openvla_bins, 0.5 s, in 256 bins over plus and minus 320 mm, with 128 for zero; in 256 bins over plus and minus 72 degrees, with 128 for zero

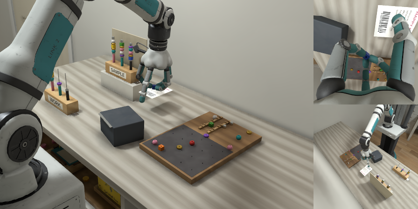R -9 -56 1175, -8 87 48, 99 13 -5, 12, tips 0 -14 131, 90 -29 145, 9 12 132, -8 11 131, -90 -29 145. Base. Camera 622, 3 -89 -46

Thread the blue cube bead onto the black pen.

91 118 132 130 68 96 0 128 128 128 128 128 128 128 128 128 128 128 128 128 128 128 128 128 128
